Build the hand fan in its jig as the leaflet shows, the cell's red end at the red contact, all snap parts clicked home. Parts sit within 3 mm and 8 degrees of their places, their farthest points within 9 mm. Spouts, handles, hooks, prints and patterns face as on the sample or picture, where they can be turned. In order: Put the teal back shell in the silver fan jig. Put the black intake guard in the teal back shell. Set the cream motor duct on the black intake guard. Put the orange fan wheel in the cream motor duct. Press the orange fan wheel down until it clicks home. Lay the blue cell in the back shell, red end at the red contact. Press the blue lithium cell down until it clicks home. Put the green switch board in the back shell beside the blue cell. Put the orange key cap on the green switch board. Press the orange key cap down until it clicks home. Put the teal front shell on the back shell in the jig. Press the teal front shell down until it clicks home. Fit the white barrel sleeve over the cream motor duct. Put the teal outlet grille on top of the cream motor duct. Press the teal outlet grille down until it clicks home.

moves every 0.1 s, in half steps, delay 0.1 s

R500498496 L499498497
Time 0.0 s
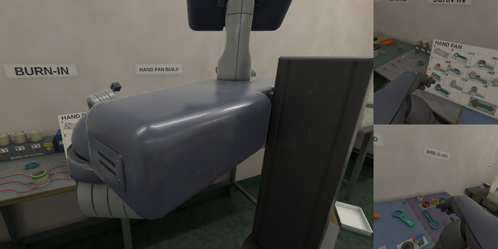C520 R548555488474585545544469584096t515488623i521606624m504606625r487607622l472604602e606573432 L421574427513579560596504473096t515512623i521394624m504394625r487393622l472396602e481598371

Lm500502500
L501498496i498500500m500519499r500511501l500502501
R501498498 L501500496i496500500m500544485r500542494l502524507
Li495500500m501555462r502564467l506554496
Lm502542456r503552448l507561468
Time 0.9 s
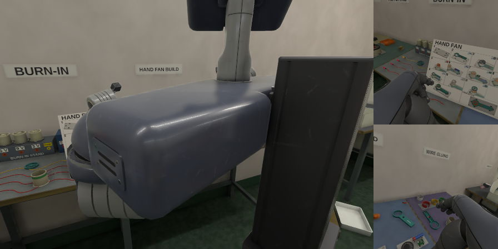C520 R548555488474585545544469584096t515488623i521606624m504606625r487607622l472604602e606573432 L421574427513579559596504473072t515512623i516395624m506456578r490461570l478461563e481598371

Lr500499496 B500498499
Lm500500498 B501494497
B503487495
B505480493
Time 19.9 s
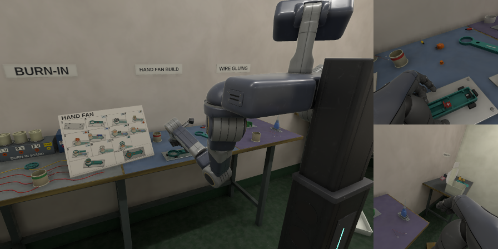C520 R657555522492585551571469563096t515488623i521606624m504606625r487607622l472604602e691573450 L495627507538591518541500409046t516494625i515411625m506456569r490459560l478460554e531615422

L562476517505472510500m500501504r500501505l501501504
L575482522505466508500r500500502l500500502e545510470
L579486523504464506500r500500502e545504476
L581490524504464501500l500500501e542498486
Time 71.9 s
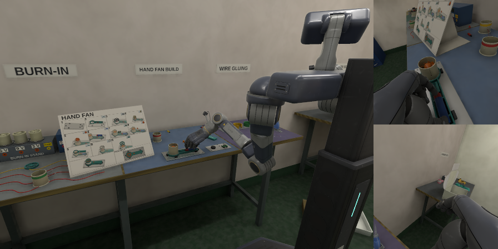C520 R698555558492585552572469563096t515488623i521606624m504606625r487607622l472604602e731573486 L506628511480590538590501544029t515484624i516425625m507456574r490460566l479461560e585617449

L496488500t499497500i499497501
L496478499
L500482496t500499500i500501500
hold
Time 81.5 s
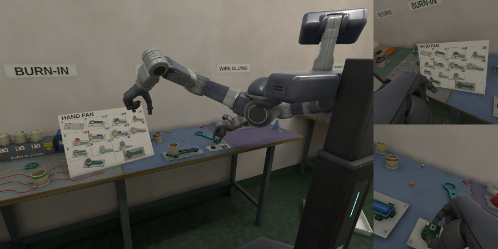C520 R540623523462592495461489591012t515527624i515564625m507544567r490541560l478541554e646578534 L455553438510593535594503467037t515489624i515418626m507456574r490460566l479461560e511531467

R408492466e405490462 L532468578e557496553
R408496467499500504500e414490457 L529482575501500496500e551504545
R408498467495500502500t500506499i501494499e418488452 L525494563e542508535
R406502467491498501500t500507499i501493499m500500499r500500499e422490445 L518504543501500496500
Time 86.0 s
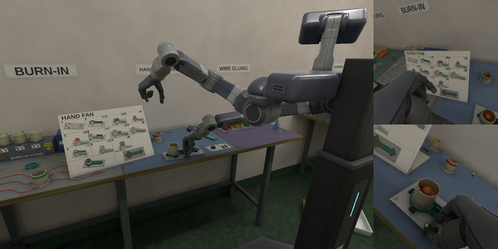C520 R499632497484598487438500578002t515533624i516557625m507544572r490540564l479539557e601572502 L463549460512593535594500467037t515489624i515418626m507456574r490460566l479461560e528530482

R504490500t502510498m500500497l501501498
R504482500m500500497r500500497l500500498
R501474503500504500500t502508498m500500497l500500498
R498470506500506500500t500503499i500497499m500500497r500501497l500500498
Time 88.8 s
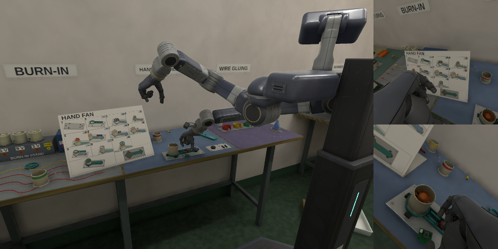C520 R499626498491599493438500579030t516515609i516577609m506544574r490540566l478539560e597568498 L463549460512593535594500467037t515489624i515418626m507456574r490460566l479461560e528530482

R507504488507488492500t501505499i500498499m500499500r500499500l501500500
R507504492505492493500t500503498i500498498m500500499r500500499
R505500493504494495500t500505498i500496498m500500497r500500497l500500498
R504500495503496497500t501508498i501493497m500500497
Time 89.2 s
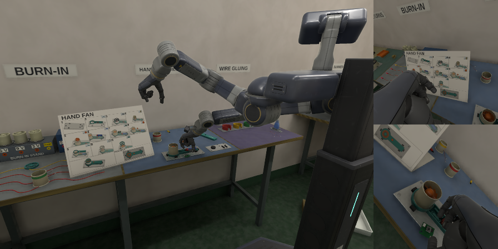C520 R500628496499600498432500573024t516521607i516575609m506543574r490540566l479539559e596568496 L463549460512593535594500467037t515489624i515418626m507456574r490460566l479461560e528530482

Rm500500497r500500497l501500497
Rt500498501i500499500m500500503r500500503l500500502
Rr500500502l500500502
Rr500500502
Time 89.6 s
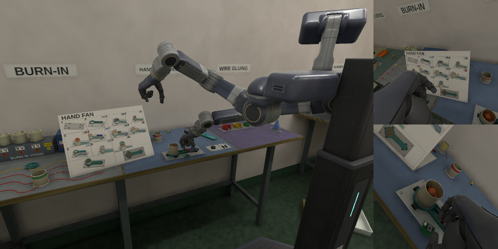C520 R500628496500600500430500572014t517527605i517569606m506544571r490540563l479539557e596568495 L463549460512593535594500467037t515489624i515418626m507456574r490460566l479461560e528530482

R504500500502500501500r500500501l500500501
R504506500503500503500
R504512500506500507500
R504516501508500507500
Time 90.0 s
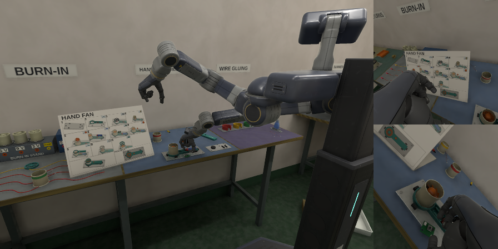C520 R500629496499600501430499572021t516522606i517572607m506544574r490540566l479539559e596569495 L463549460512593535594500467037t515489624i515418626m507456574r490460566l479461560e528530482

R504518500508500507500
R504520500509500510500
R504520500509498510500
R504514500506498507500
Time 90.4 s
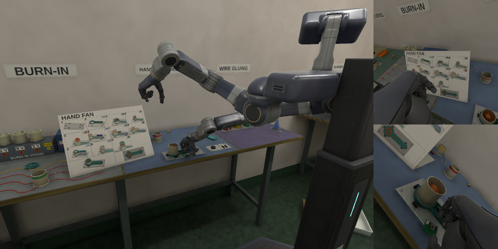C520 R500633496493599507431490571021t516522606i517572607m506544574r490540566l479539560e598572496 L463549460512593535594500467037t515489624i515418626m507456574r490460566l479461560e528530482

R505510498505500504500
R505510498
R505508498
R505506498
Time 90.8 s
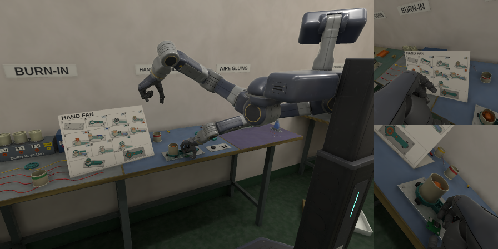C520 R500636496490599511431485570021t516522606i517572607m506544574r490540566l479539560e599574497 L463549460512593535594500467037t515489624i515418626m507456574r490460566l479461560e528530482

R508506496
R505506498500500500500
hold
Ri500500501
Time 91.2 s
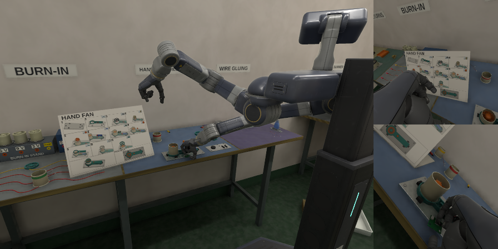C520 R501637496489599511430484570021t516522606i517572607m506544574r490540566l479539560e599574497 L463548460512593535594501467037t515489624i515418626m507456574r490460566l479461560e528530482

hold
R504502501
R504496501
R501488503
R500484504
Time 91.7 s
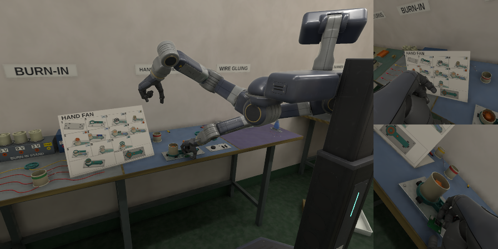C520 R501636496489599511430484570021t516522606i517571608m506544574r490540566l479539560e599574497 L463549460512593535594500467037t515489624i515418626m507456574r490460566l479461560e528530482

R501484503
R503488499
hold
hold
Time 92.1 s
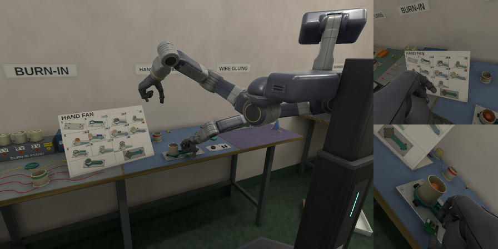C520 R500634497489599511431485570021t516522606i517572608m506544574r490540566l479539560e599573498 L463549460512593535594500467037t515489624i515418626m507456574r490460566l479461560e528530482

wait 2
R505500498e499494502 B501501500
R510500497 B502502500
R510498495 B503503500
R513498494 B504504500
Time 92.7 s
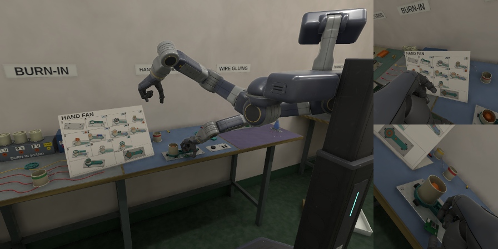C520 R501634496489599511430484570021t516522606i517572608m506544574r490540566l479539560e598572499 L463548460512593535594501467037t515489624i515418626m507456574r490460566l479461560e527530482

R517498496 B505505500
R519500494 B506506500
R520500493 B507507499
R522498491 B508508499
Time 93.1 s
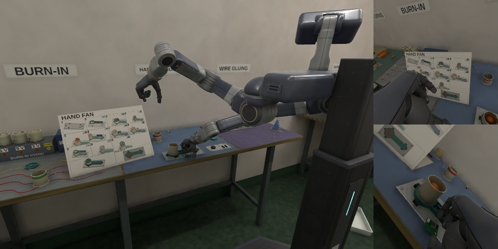C520 R501634496489599511430484570021t516522606i517572608m506544574r490540566l479539560e597573502 L460549461512593535594500467037t515489624i515418626m507456574r490460566l479461560e524530483

R523498489 B508508500
R525498490 B509509500
R528498489 B510510500
R530498490 B510510499
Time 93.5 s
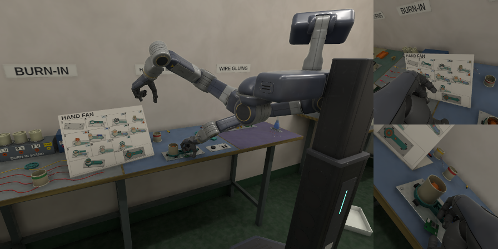C520 R501634496489599511431484570021t516522606i517572608m506544574r490540566l479539560e595574507 L455549463512593535594500467037t515489624i515418626m507456574r490460566l479461560e520530485

R528500487 B510510499
R532500489 B511511500
R533498487 B511511500
R530498488e512502513 B511511500
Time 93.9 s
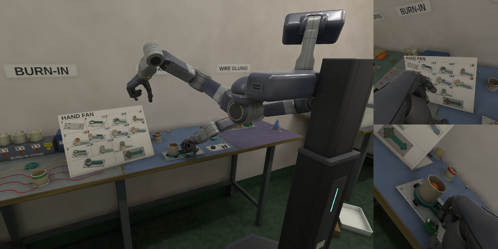C520 R501634496489599511431484570021t516522606i517572608m506544574r490540566l479539560e592576513 L449548465512593535594500467037t515489624i515418626m507456574r490460566l479461560e513530488

R533498487e510498512 B512512499
R533500487 B512512499
R532500489 B512512499
R533500487 B512511500
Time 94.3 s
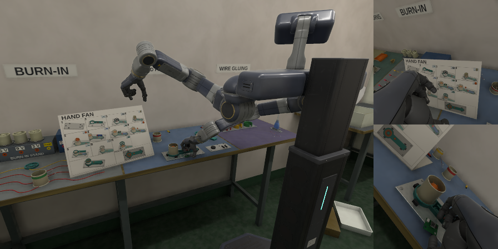C520 R501634497489599511431484571021t516522606i517572608m506544574r490540566l479539560e588576519 L442548468512593535594501466037t515489624i515418626m507456574r490460566l479461560e507529491

R533498487 B511511500
R530498488 B511511500
R530498488 B511511499
R528500487 B510510499
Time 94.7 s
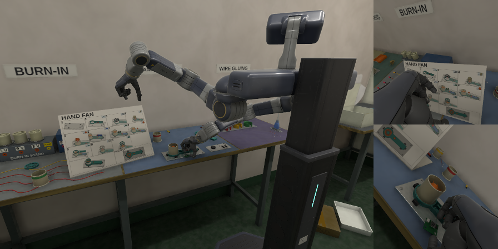C520 R501634497489599511431484571021t516522606i517572608m506544574r490540566l479539560e584578523 L436549471512593535594500466037t515489624i515418626m507456574r490460566l479461560e500530493

R528500489e507500509 B509510500
R528498489 B509509500
R525498490 B509509500
R522498491 B508508500
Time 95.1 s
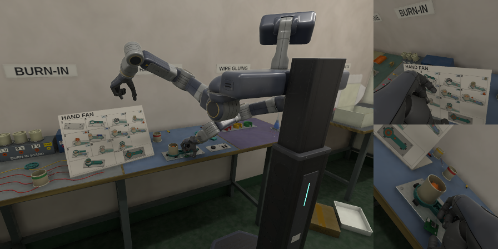C520 R501634496489599511431484571021t516522606i517572608m506544574r490540566l479539560e580579527 L430549473512593535594500466037t515489624i515418626m507456574r490460566l479461560e494530495

R520500493 B507507500
R518500492 B506506499
R517498494 B506505499
R515498495 B505505500
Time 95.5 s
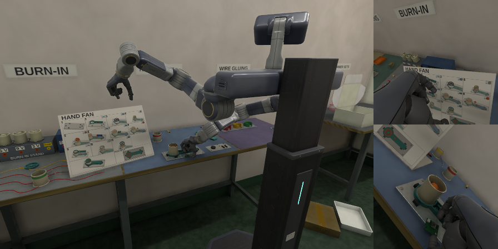C520 R501634497489599511431485571021t516522606i517572608m506544575r490540566l479539560e578580530 L426549475512593535594500466037t515489624i515418626m507456574r490460566l479461560e490530497

R512500496 B504504500
R508500495
R506498496 B501501500
hold
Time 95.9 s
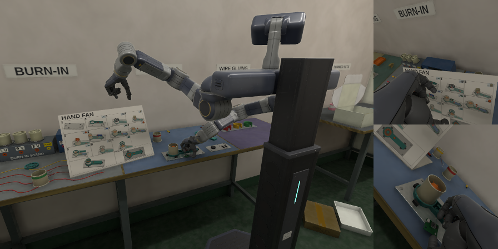C520 R501634497489599511431485571021t516522606i517572608m506544575r490540566l479539560e577580531 L423549476512593535594500466037t515489624i515418626m507456574r490460566l479461560e488530498

hold
hold
R501504498501500503500t501503500i500497500
R501510498503500503500t500502500i500497499m500500499
